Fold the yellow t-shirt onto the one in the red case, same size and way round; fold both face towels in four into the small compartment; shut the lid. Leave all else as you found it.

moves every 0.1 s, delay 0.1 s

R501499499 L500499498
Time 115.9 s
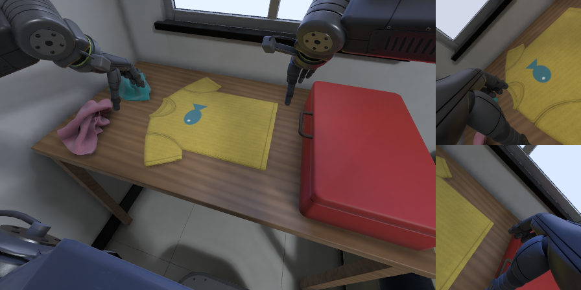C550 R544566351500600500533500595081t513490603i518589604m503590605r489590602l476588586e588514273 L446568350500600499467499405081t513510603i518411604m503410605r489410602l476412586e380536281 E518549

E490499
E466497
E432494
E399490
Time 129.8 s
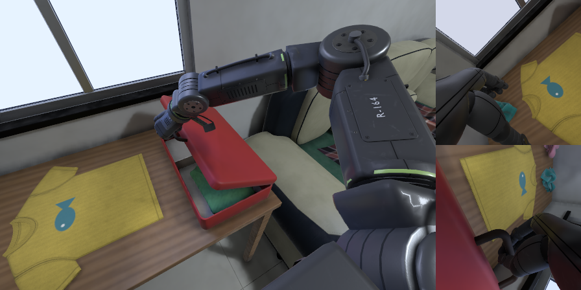C546 R467596362495574567416533457000t514536602i518543603m504547604r489547603l476545592e556533330 L376570274501600500546499411081t513510603i518411604m503410605r489410602l476412586e380538179 E472545

R524467510497500504500t501517492
R525468511497501504500e525496492
R526469512498501505500m500496498l500499500
R527471512498501504500i499493497
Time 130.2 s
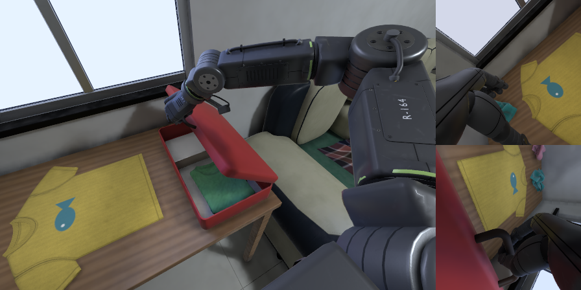C546 R474585366491576564415527456000t514536602i518543603m504547604r489547603l476545592e566532328 L376570274501600500546499411081t513510603i518411604m503410605r489410602l476412586e380538179 E472545

R528473512498500504500
R524478511498500503500
R519483508498501503500
R512489504
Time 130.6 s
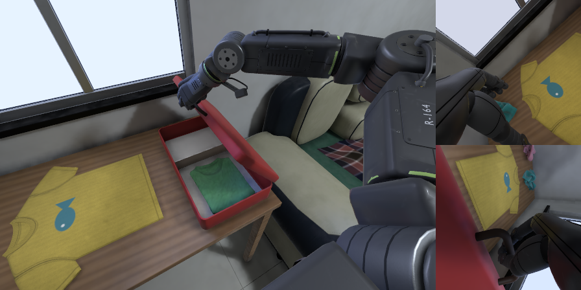C546 R483577371486577563414522455000t514536602i518543604m504546604r489547603l476544592e574533325 L376570274501600500546499411081t513510603i518411604m503410605r489410602l476412586e380538179 E472545

Rm500497499
hold
hold
R505495500500500500500i498492497
R511491503499500501500
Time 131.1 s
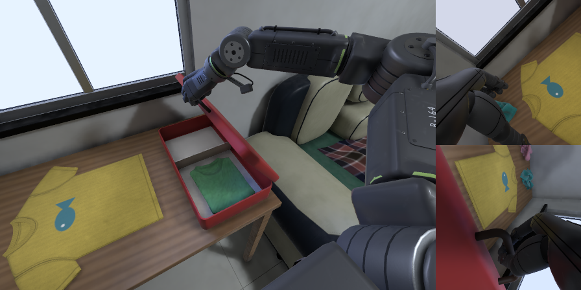C546 R485575372486577562413520455000t514536602i518543604m504546604r489547603l476544592e577534324 L376570274501600500546499411081t513510603i518411604m503410605r489410602l476412586e380538179 E472545

R520487507499500502500
R526484510498501503500
R530483513498501504500t501517492
R531483514498501504500e515504492
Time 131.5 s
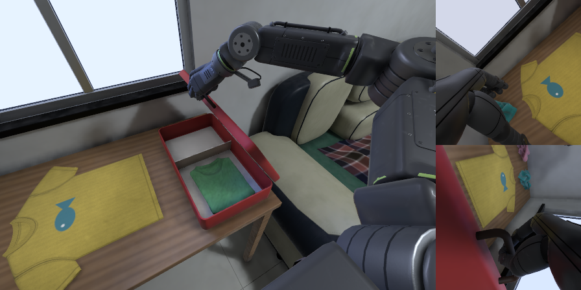C546 R490572374484578561413518455000t513536602i517543604m504545604r489547603l476544592e580535322 L376570274501600500546499411081t513510603i518411604m503410605r489410602l476412586e380538179 E472545

R532484514498501504500r501495498e514503492
R532486515498501504500i500491496e512503493
R533488515498500504500
R534489515498500504500
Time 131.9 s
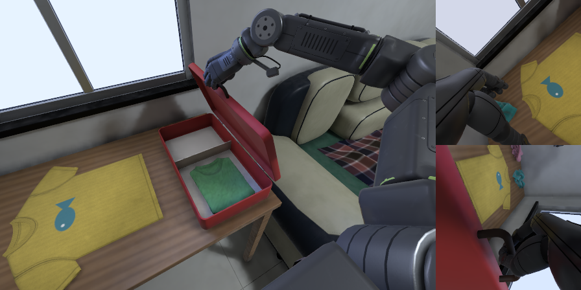C546 R501567380480578559412512455000t513537602i517543604m504545603r490548603l476544592e586537319 L376570274501600500546499411081t513510603i518411604m503410605r489410602l476412586e380538179 E472545

R534491515498501504500t503517492
R533492515498501504500
R532494514498501504500
R529496513498501503500
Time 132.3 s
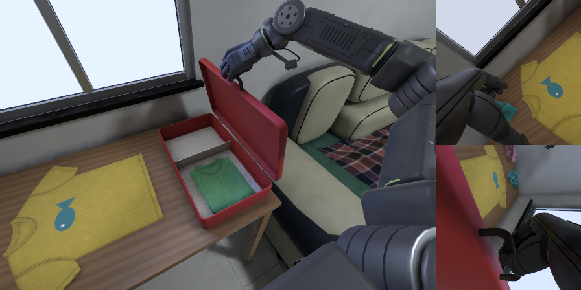C546 R512564385476578557411506454000t513537602i517543604m504544603r490548603l476544592e589539317 L376570274501600500546499411081t513510603i518411604m503410605r489410602l476412586e380538179 E472545

R525498511498501503500l501499500
R521498508t502516493
R519499507499500502500
R519500507499500502500r500495498
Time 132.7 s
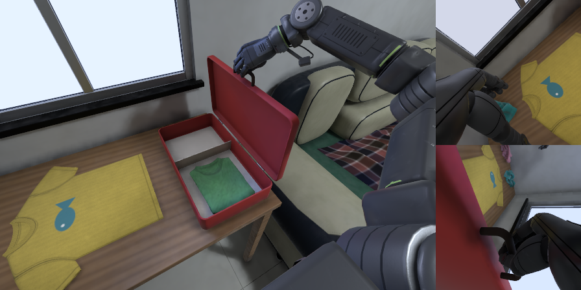C546 R521563390472579555411501454000t512537602i517543604m504544603r490548603l477543592e590541317 L376570274500600500546499411081t513510603i518411604m503410605r489410602l476412586e380538179 E472545

R519500507499501502500m500498499
R518500507499501502500e499498501
R516500506499501501500
R512500504
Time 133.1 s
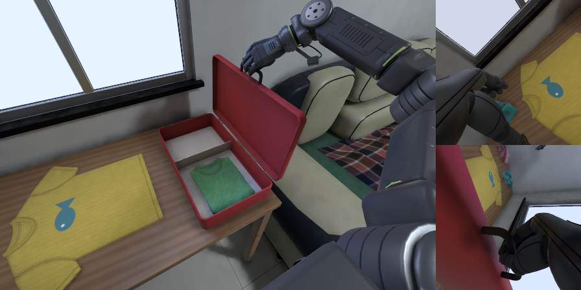C546 R527564393470579554411498454000t512537603i517543604m504544603r489548603l477543592e591542317 L376570274500600500546499411081t513510603i518411604m503410605r489410602l476412586e380538179 E472545

R507500502
hold
R501499498
hold
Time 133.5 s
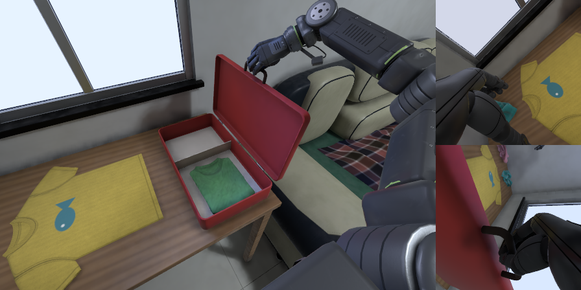C545 R530564395470579554411497454000t512537603i517543604m504544603r489548603l477543592e590542317 L376570274500600500546499411081t513510603i518411604m503410605r489410602l476412586e380538179 E472545

hold
R502499499
R504500500499500501500
R506501501
R508501502499501501500
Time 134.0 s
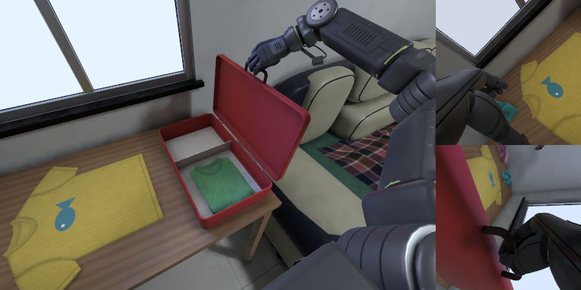C545 R531564395469579553411496454000t512537603i517543604m504544603r489548603l477543592e590542317 L376570274500600500546499411081t513510603i518411604m503410605r489410602l476412586e380538179 E472545

R508502502499501501500t502511495i500494497m500499500r501496498l500501500
R508502502t501500500i500501500m499503501r501500499l500504500
R505501501t501493502i500506501m499505502r500502499l500506500
Rt501492502
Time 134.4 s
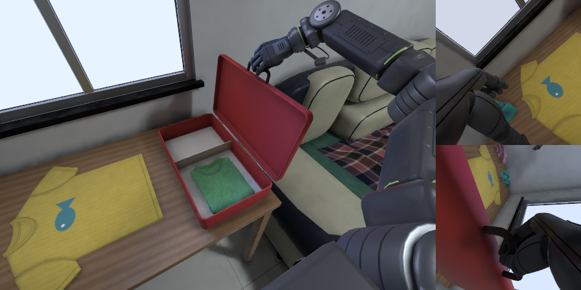C545 R533565396468579553411495454000t512536603i517545604m504545604r489549602l477545592e590542317 L376570274500600500546499411081t513510603i518411604m503410605r489410602l476412586e380538179 E472545

Rt501492502m500503501l500505500
Ri500503500m500503500r500502500l500505500
Rt500496500i500503500m500504500r500503500l500505500
hold
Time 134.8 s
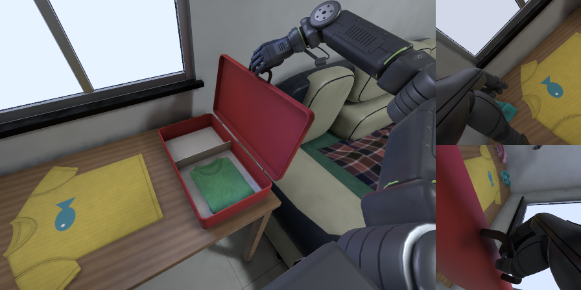C545 R533565397468579553411495455010t513528605i517550605m503550605r489551602l477552592e590542318 L376570274500600500546499411081t513510603i518411604m503410605r489410602l476412586e380538179 E472545

hold
Rt500498500i500503500m500502500r500502500l500502500
Rt500497500i500504500m500503500r500503500l500503500
Rl500503500
hold
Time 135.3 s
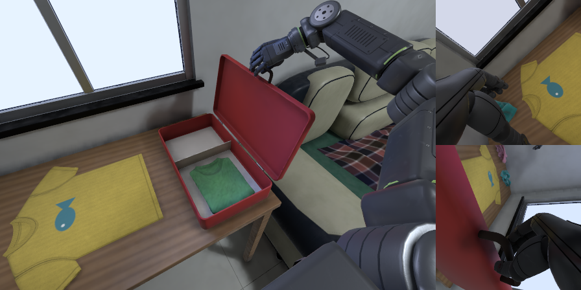C545 R533565397469579553411495455017t513525605i517554605m503554605r489554602l477556592e590542318 L376570274500600500546499411081t513510603i518411604m503410605r489410602l476412586e380538179 E472545

Rt500498500i500502500m500502500r500503500l500503500
Rt500497500i500503500m500503500r500503500l500503500
Rt500498500
hold
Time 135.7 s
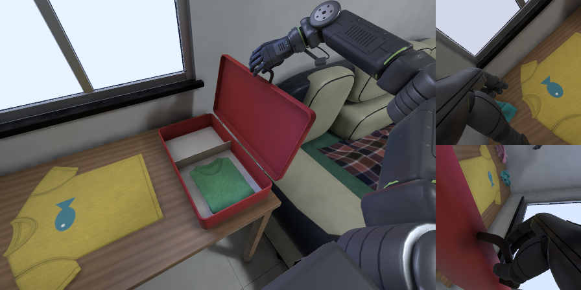C545 R533565397469579553411495455024t513521605i517557605m503557605r489558602l477559592e590542318 L376570274500600500546499411081t513510603i518411604m503410605r489410602l476412586e380538179 E472545

Rt500498500i500502500m500502500r500502500l500502500
Rt500497500i500503500m500503500r500503500l500503500
Rl500503500
hold
Rt500498500i500502500m500502500r501502500l500502500
Rt500497500i500503500m500503500r501503500l500503500
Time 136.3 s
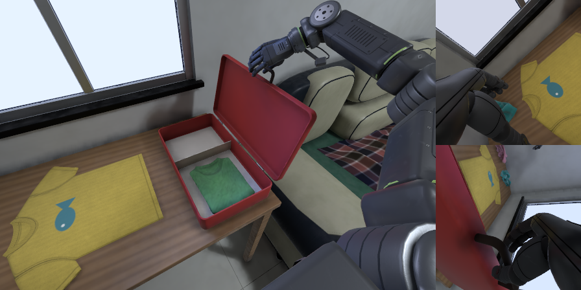C545 R533565397469579553411495455031t513518605i517561605m503561605r489561602l477563592e590542318 L376570274500600500546499411081t513510603i518411604m503410605r489410602l476412586e380538179 E472545

Rr500503500
hold
Rt500498500i500502500m500502500r500502500l500502500
Rr500502500
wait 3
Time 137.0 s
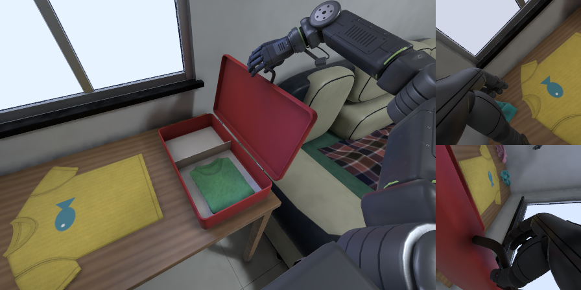C545 R533565397469579553411495455039t513513605i517565605m503565605r489566602l477567592e590542318 L376570274500600500546499411081t513510603i518411604m503410605r489410602l476412586e380538179 E472545

hold
hold
hold
R500499498
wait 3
Rt500498500i500501500m500502500r500501500l500502500
R501499499t500497500i500502500m500503500r500502500l500503500
R501500500t500495499i500504500m500504500r500504500l500504500
R502500500t500498500i500503500m500502500r500503500l500502500
R503500501500500501500t500496500i500505500m500505500r500505500l501503500
R503500501t500499500i500503500m500502500r500503500l500502500
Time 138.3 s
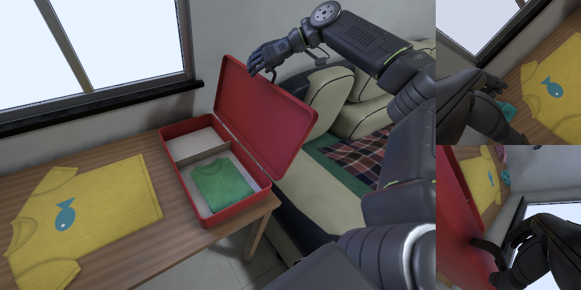C545 R534565397469579553411495455047t513509604i518569605m503569605r489569602l477571592e590543318 L376570274500600500546499411081t513510603i518411604m503410605r489410602l476412586e380538179 E472545

R503500501t500495500i500506500m500506500r500506500l500504500
R503500500t500498500i500502500m500502500r500502500
R503499500t500493500i500506500m500506500r500506500l500506498
R503499500t500496500i500502500m501502500r500502500l500502499
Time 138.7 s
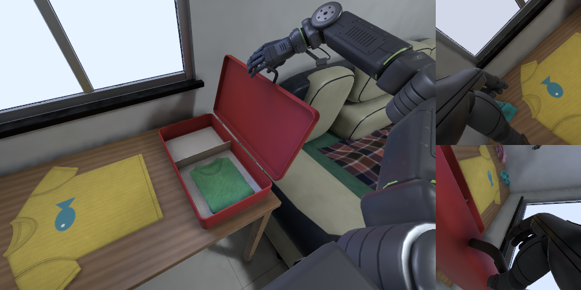C545 R535566398468579553411494455056t513505604i518574605m503574605r489574602l477575592e590543318 L376570274500600500546499411081t513510603i518411604m503410605r489410602l476412586e380538179 E472545

R503499501t500493500i500507500m501507500r500507500l500506498
R503500501500500501500t500498500i500502500m500503500r500502500l500502499
R503500500t500495500i500506500m500507500r500507500l500505498
R503500500t500498500i500503500m500503500r500503500
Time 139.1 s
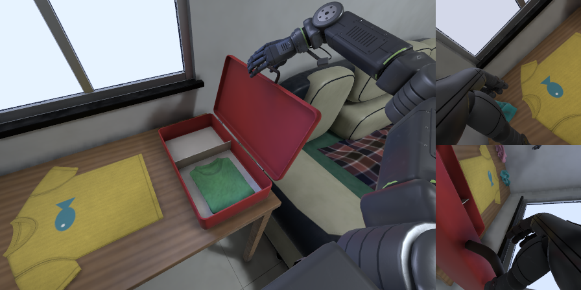C545 R536566398468579553411494455069t513498604i518579605m504579605r489580602l477580590e589543318 L376570274500600500546499411081t513510603i518411604m503410605r489410602l476412586e380538179 E472545

R503500500t500495500i500505500m500505500r500505500l500504498
R502500500t500497500
hold
hold
